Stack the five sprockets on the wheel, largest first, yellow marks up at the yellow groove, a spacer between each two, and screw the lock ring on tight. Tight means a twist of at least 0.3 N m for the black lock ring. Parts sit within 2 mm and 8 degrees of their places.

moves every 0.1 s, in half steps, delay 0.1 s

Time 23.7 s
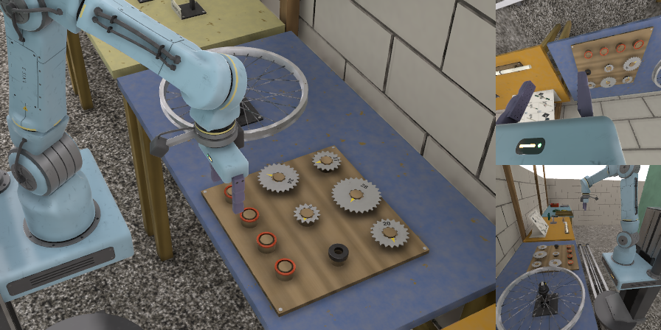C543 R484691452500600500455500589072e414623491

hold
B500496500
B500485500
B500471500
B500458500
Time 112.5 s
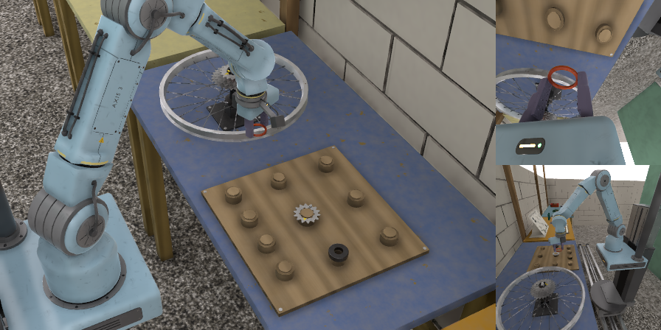C543 R499741550500600500442500418043e450640510

R484482605500466500500e495528548
R484484605502466501500
R484486605502466501500
R482488605500466500500
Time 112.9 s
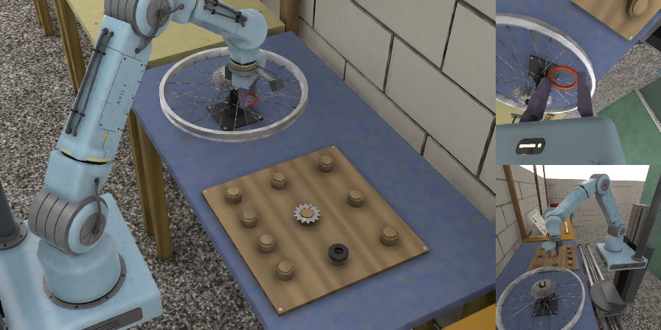C543 R496738571500600500463500407043e450644518

R481490607500464500500
R483494607502466501500
R484498604502470501500
R485506593500476500500
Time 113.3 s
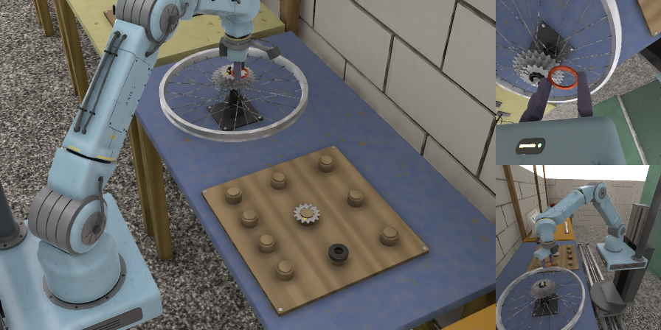C543 R492735594500600500488500401043e452655529

R486512581501484498500
R491518558502490499500
R495518534502496501500
R500516516
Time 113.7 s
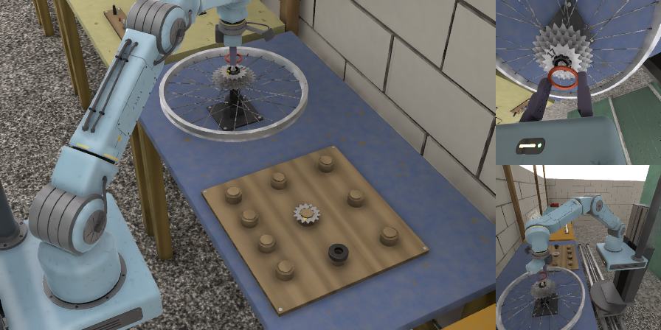C543 R489738612500600500502500400043e453670541

R500514506
hold
R501502498
hold
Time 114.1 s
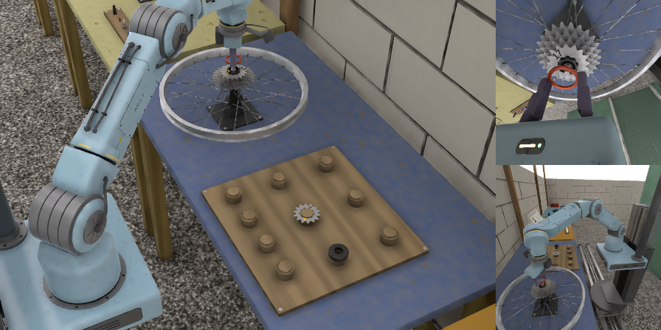C543 R489740613500600500502500400043e453672542

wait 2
R498506499
R499512498
R499520498
R499524498e494504507
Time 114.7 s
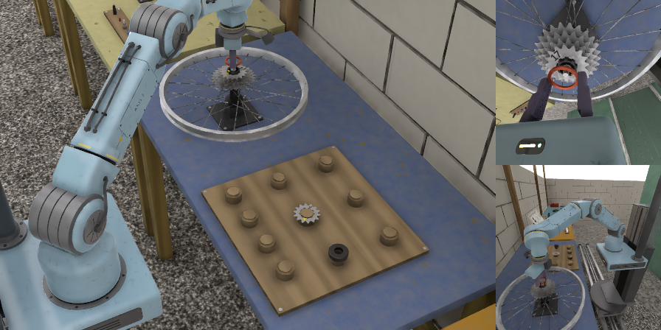C543 R489742613500600500502500400043e453672542

R499528498
R498524499
R500518500
R500512500
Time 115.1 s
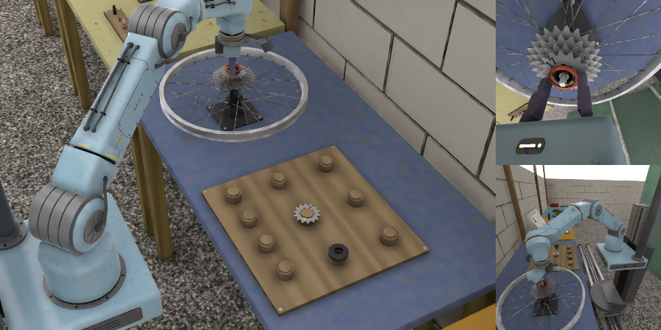C543 R489747613500600500502500400043e452673543

hold
hold
R500502500500500500527
hold
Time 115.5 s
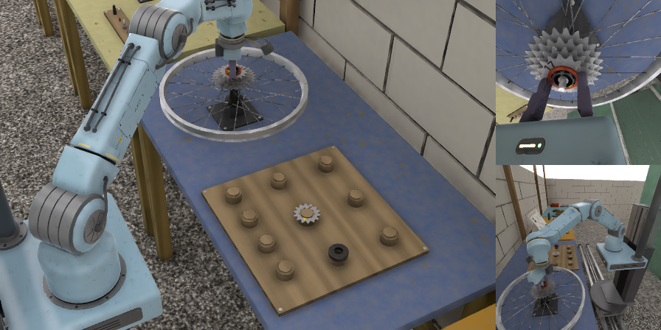C543 R489749613500600500502500400043e453673543

hold
hold
hold
hold
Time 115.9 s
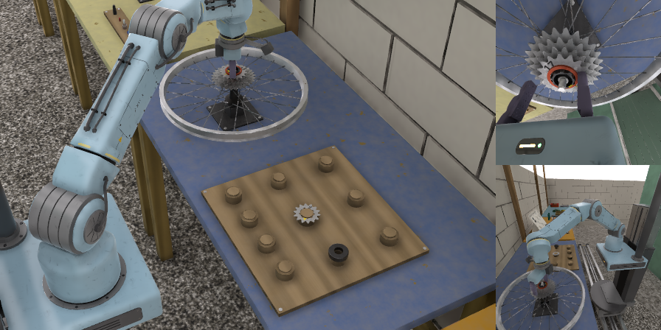C543 R489749613500600500502500400070e453673543

R500500500
R501492498
R502484492
R508474477500502500500
R515468461500504500500
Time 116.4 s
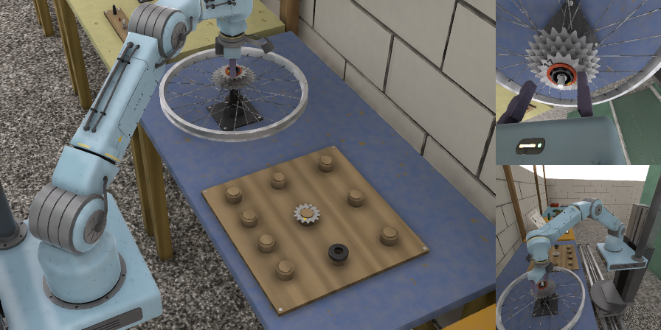C543 R489746611500600500502500400070e452672543

R524470436500506500500
R531478415500508500500
R536488404500508500500
R539498403500510500500
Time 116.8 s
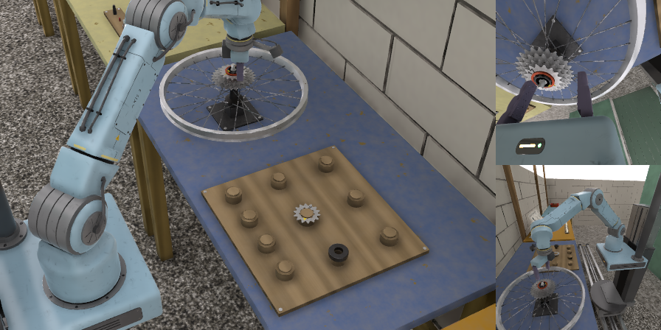C543 R495741596500600500497500400070e454661533

R540504399498510499500
R540506397498510499500e510462449
R537510400500510500500e511468453
R540514399500510500500e515474452
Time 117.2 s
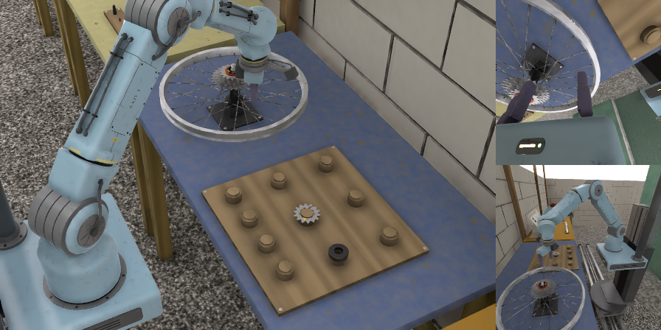C543 R504742571500600500489500401070e457649519

R540518397500510500500e519480453
R540520399500510500500e520484456
R537522400500510500500
R539526403500510500500
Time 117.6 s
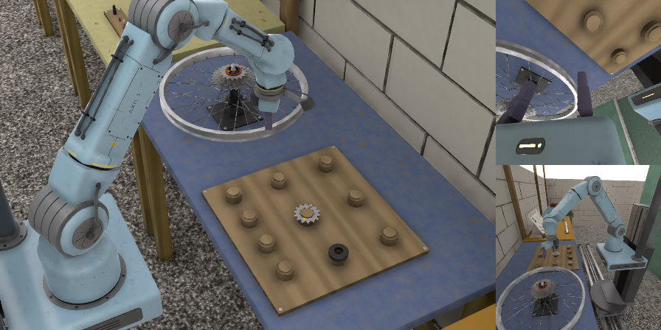C543 R511746552500600500482501402070e460646511

R539530403498508499500
R539534403498508499500
R536538404500510500500
R535544408500510500500
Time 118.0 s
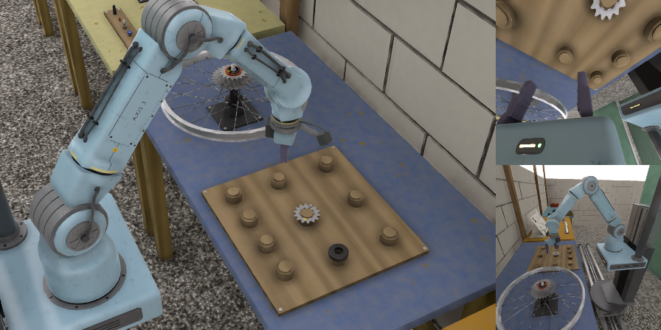C543 R520754527500600500474500403070e469645500

R533550416500510500500e542520474
R531552425500508500500e541524478
R525548440500506500500e538524481
R518542455
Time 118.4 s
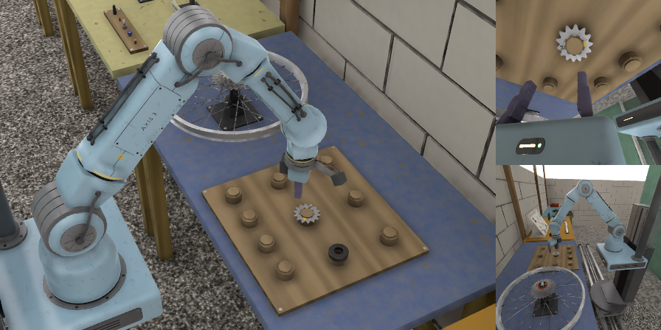C543 R527765511500600500468500405070e478650494

R510528472
R506516487
R501506496
hold
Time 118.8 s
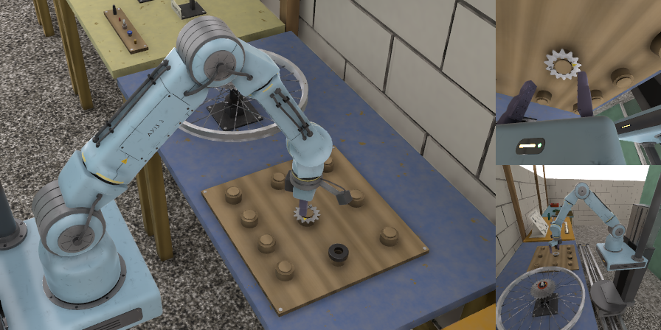C543 R528769507500600500468500405070e481652493

R500500500
hold
R500502500
R499508498
R498518493500502500500
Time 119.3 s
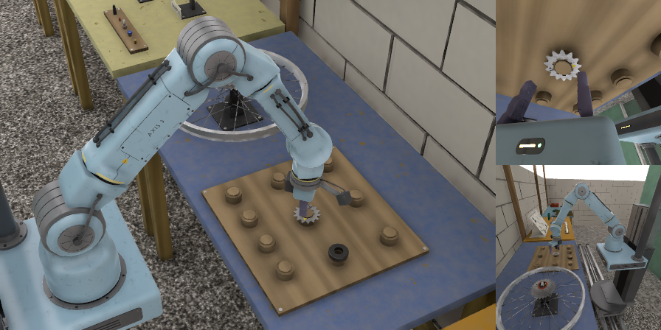C543 R528769507500600500468500405070e482652493

R498528493
R498534493
R499528496
R500516500
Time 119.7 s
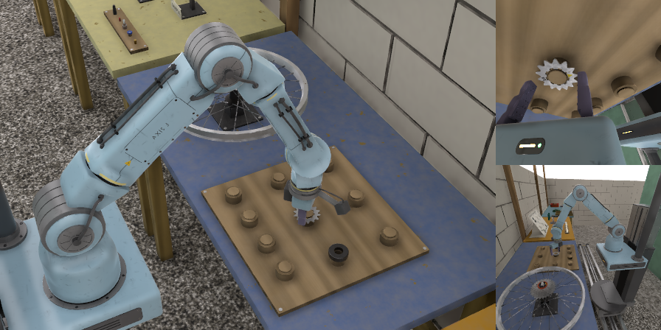C543 R528776505500600500467500405070e484655493

hold
hold
R500500500
hold
R500500500498500499487
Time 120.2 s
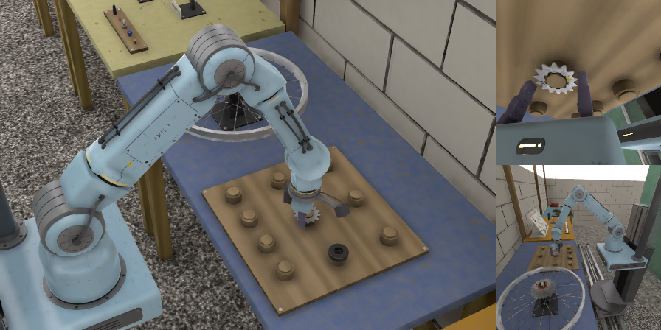C543 R528777506500600500467500405070e486657493

hold
hold
hold
hold
R502500499500500500497
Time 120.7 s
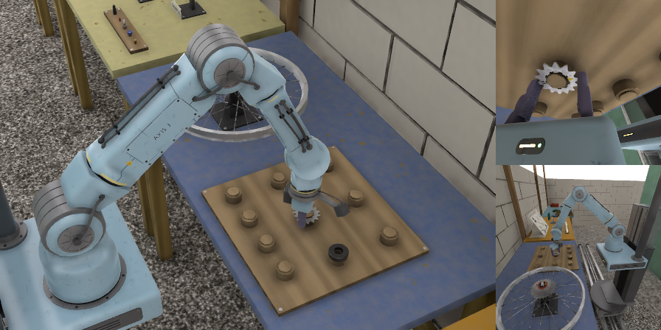C543 R528777506500600499467499405059e485657494

R502496501
R499484504
R495470509500502500500
R489454524500506500500
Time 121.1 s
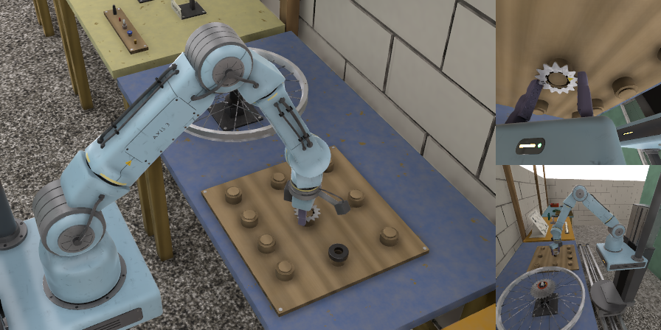C543 R528774506500600499467499406059e485656493

R483440541499510502500
R474434559499514502500
R468434572500516500500e440468538
R463440583500518500500e438474543
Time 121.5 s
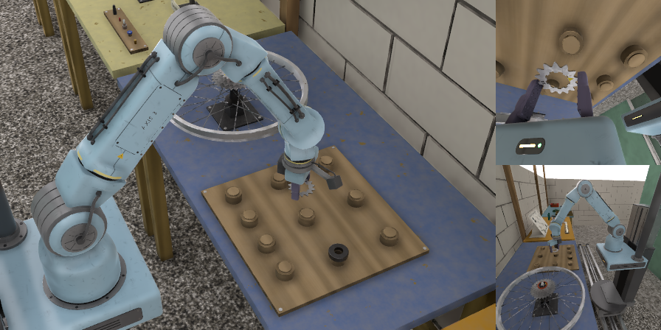C543 R524762516500600499459499409059e476649497

R461446591500518500500e443480543
R461454591500518500500
R460456593500518500500
R458460594500518500500
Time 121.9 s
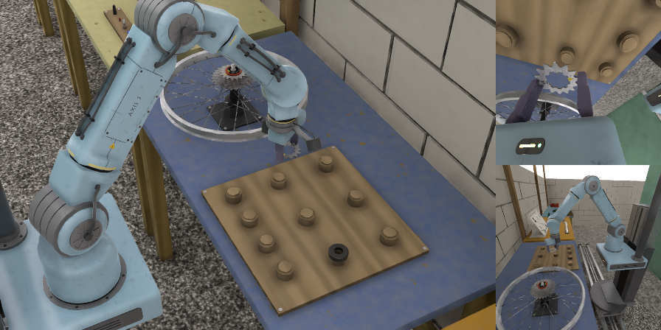C543 R514749538500600500446500416059e461644508

R459462597500518500500
R459464597500518500500
R457468598499518502500e463510546
R457470598499518502500e464514548
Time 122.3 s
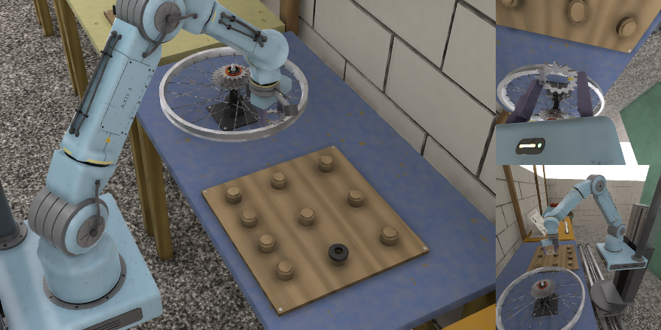C543 R506742557500600500436500423059e455644514

R456472600500518500500e467518547
R457474598500518500500e471522546
R459478597500518500500e475528547
R458480601500518500500e477534548
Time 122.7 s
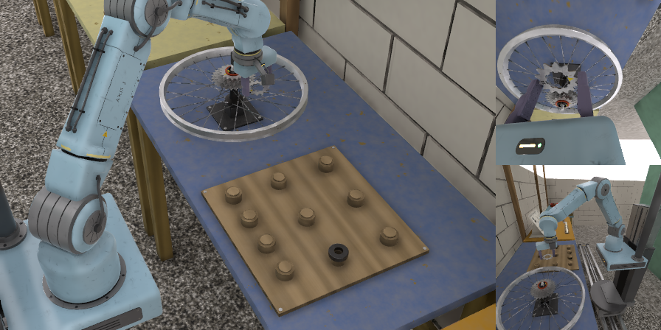C543 R497736579500600499426499433059e447648524

R456482600500518500500e478540550
R456486600502518501500e481546553
R460494595502516501500
R465504584500512500500
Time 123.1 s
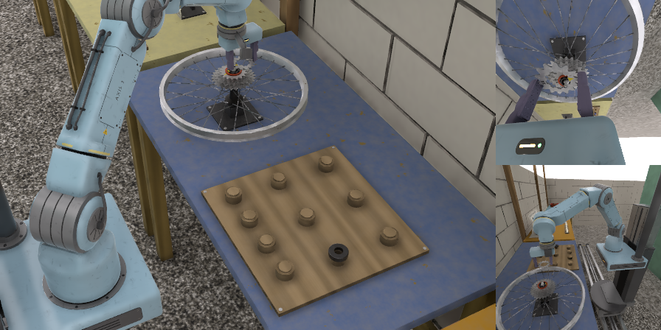C543 R488732601500600500417500444059e443657535

R471512567500508500500
R482518543
R489520524
R495514509
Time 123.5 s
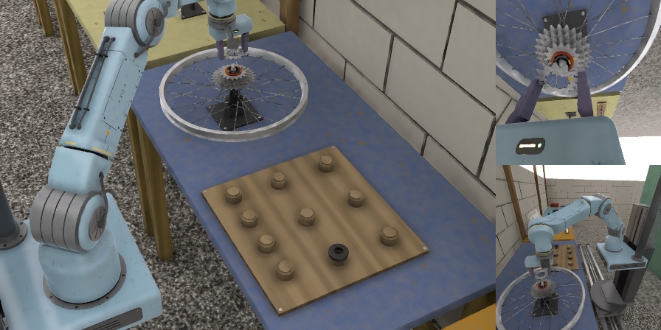C543 R482735613500600500414500448059e441667544

R499508504
hold
R502502501
hold
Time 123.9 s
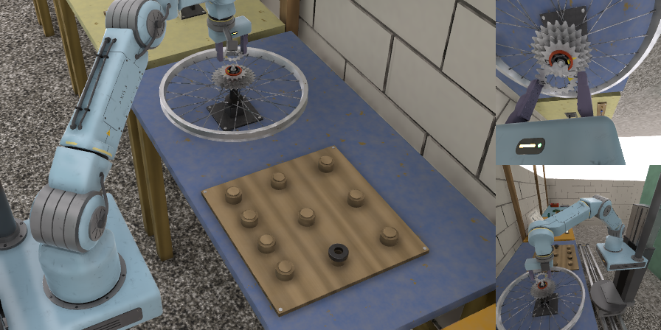C543 R482737614500600500415500448059e441669545

hold
R500506500
R500514500
R502526501501502498500
R502534501
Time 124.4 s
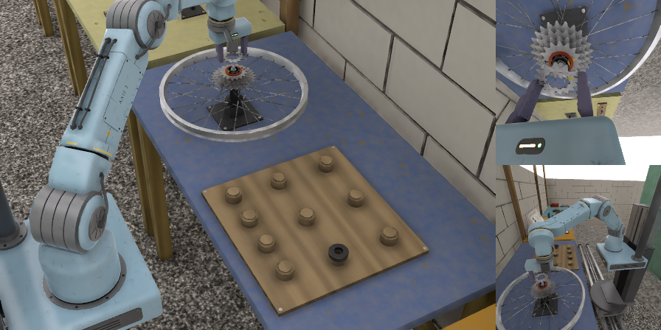C543 R482738614500600500415500448059e442670546

R499534502
R499532502
R500526500
R500520500
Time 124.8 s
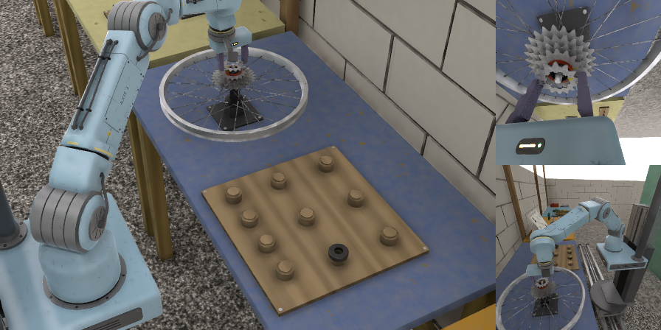C543 R482745615501600500414501449059e442672547

R500512500
R500508500
hold
hold
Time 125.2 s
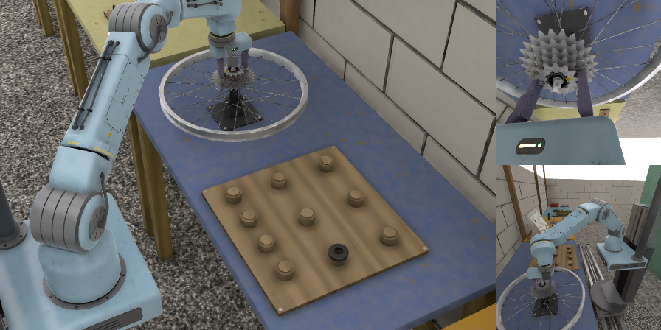C543 R482748615501600500414501449059e442673547

R500502500500500500509
hold
hold
hold
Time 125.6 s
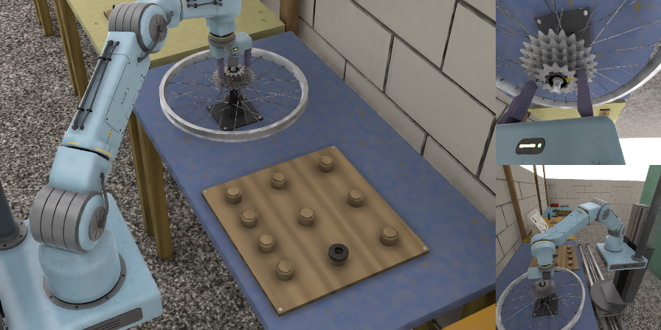C543 R482748615501600500414501449068e442673547

R500498500
R499490498
R503480488
R509470474
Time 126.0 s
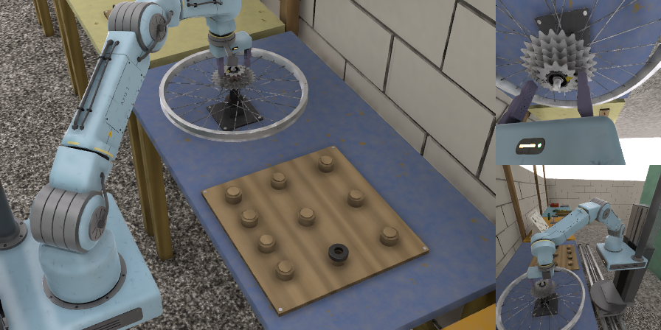C543 R482747614501600500414501449068e442672547

R519468451
R529472431e500446461
R538482415e504444455
R544490406
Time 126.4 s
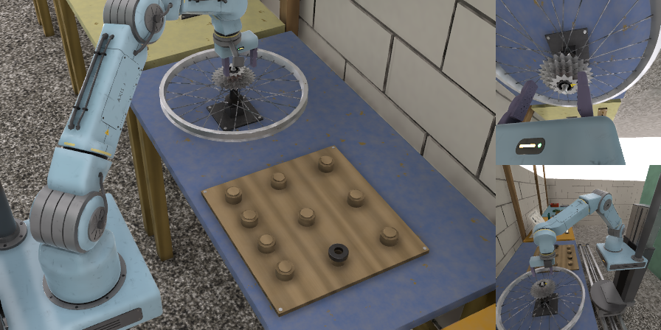C543 R487741602501600501414501449068e442663541

R545494402
R544498400
R543502402
R545504402
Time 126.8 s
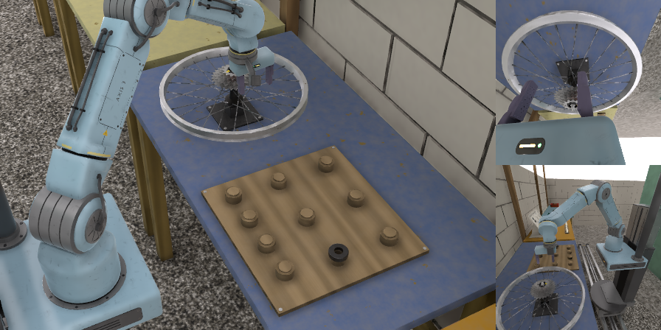C543 R497740581501600501414501449068e446652529

R545506402e520474458
R543508404e519480462
R543510404
R545512402
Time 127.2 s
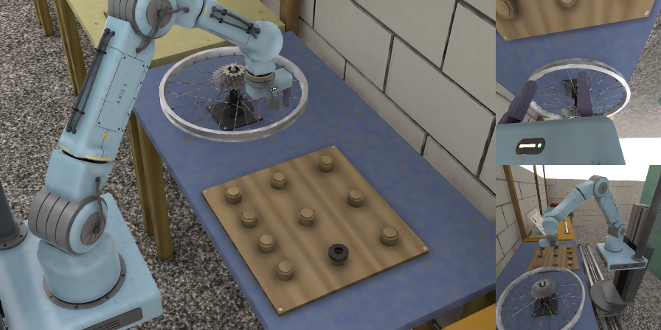C543 R506742559501600500414501449068e450646520

R545512402
R543514404
R545516402
R545518402500498500500e534498466
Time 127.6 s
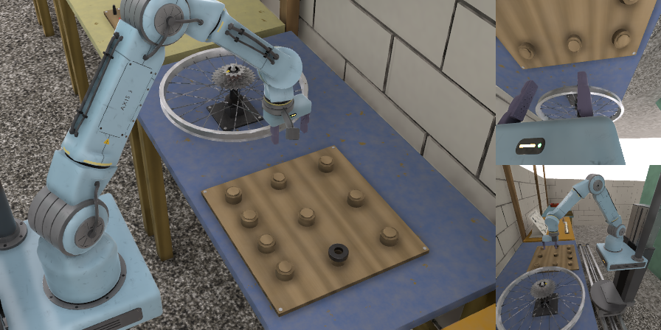C543 R516745538500600500414501449068e457643510

R545522402
R542524406
R542524406
R543528404
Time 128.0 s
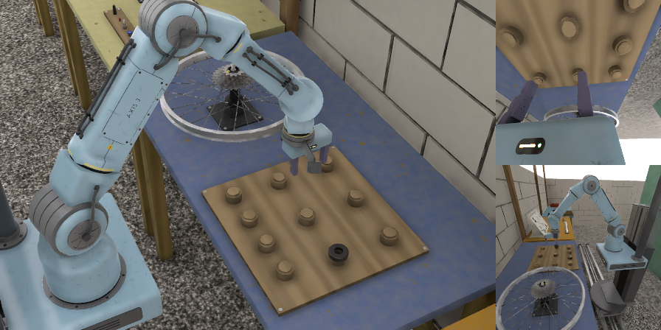C543 R525750516500600500415500448068e465643502

R544532406
R544538408
R540540413e546526467
R534544422
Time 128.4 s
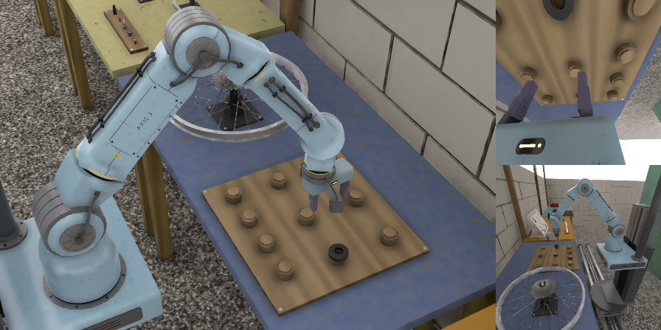C543 R534757496500600500415500448068e476647492

R530542434
R524538449
R515528467
R507518481
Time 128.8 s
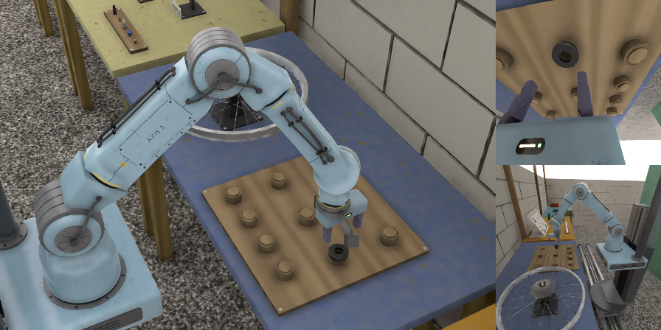C543 R540766483500600500415500448068e485653485

R505510491
hold
hold
hold
R499508498498500499485
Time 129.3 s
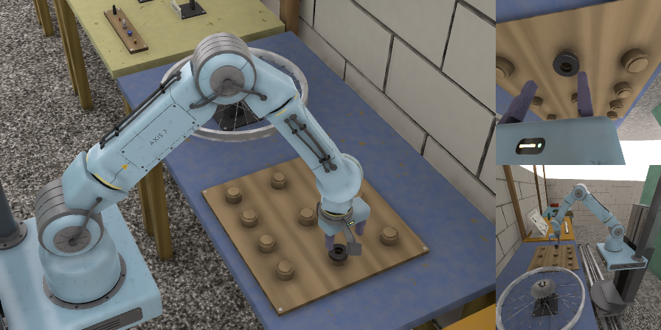C543 R541768481500600500415500448068e487655484

R497518495
R495528496
R495532495
R499526498
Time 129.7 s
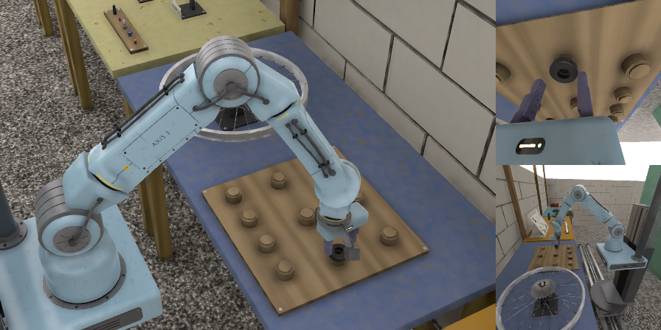C543 R540772480500600499415500448053e489656484

R500516500
hold
R500502500
hold
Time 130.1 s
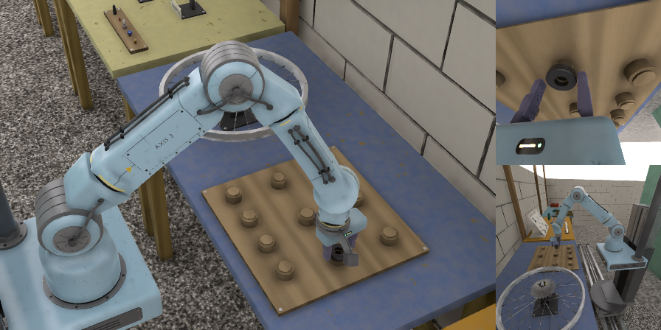C543 R540775480500600499415500448053e491659484

hold
R500500500500500500460
R500500500500500500460
R500500500500500500460
R500500500500500500460
R498502499500500500490
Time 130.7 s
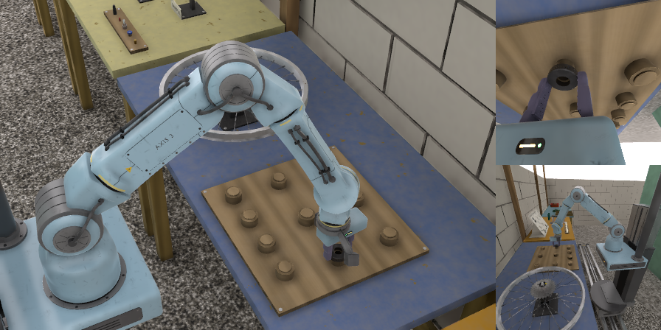C543 R540775480500600499415500448042e491659484

R499502498500500500490
R499500498499500502490
hold
R498498499
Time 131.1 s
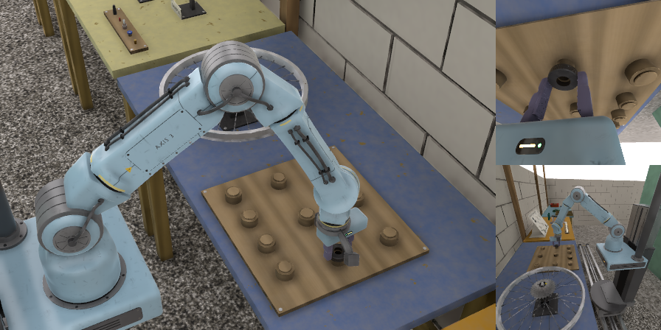C543 R540775480500600500415500448041e491659483

R497486503
R495472509500498500500
R489456526500490500500
R484444543500482500500
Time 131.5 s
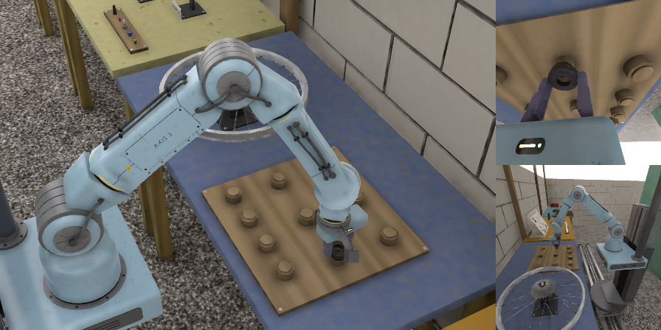C543 R540772481500600499415500447041e489657484

R477440562500476500500
R471440577500472500500e449464534
R468446587500472500500e450470538
R465452592500470500500e454474533
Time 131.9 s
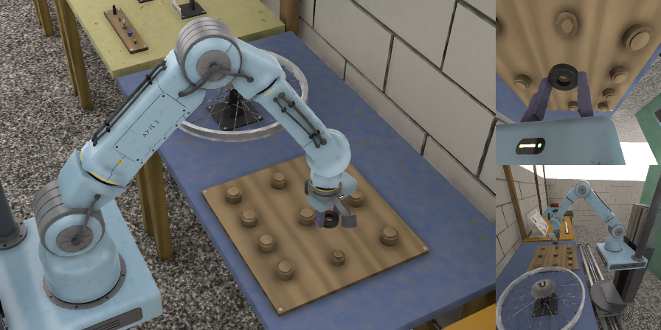C543 R535759494500600500425500434041e479649489

R464458596500470500500e459480530
R464462596500470500500e462484531
R464466596500470500500e464488532
R463468598500470500500e469492531
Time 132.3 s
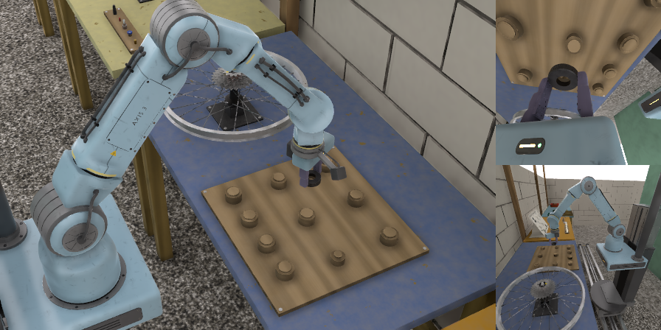C543 R528750514500600499442500419041e470644496

R461468599499470502500e471496531
R463470600501470502500e475500531
R463472600502470501500
R463476598500470500500
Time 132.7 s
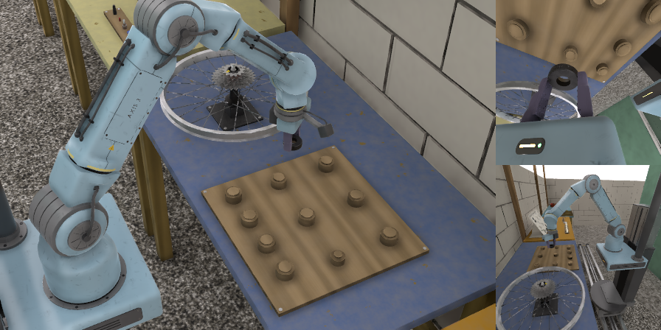C543 R520743536500600500462500407041e463643503

R461478599500470500500
R460478603500470500500
R463478600500470500500
R462480602502470501500
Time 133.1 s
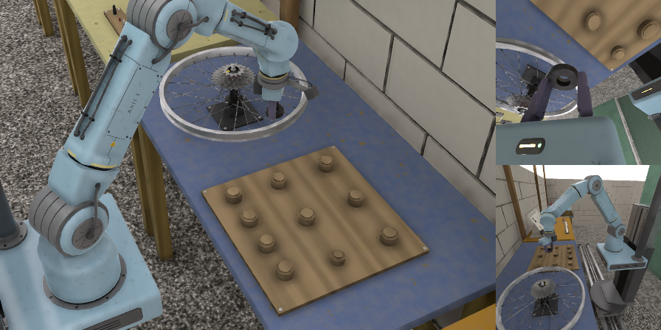C543 R510737561500600499487500401041e459646513

R461484604502470501500e487526548
R460484601500470500500
R460486601500470500500
R463490600500470500500
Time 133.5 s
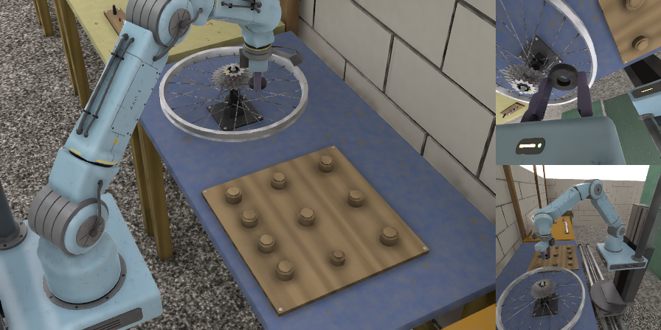C543 R502733584500600500510500401041e457653524

R465494598500474500500
R463498598502476501500
R469506585502482501500
R475514568500488500500
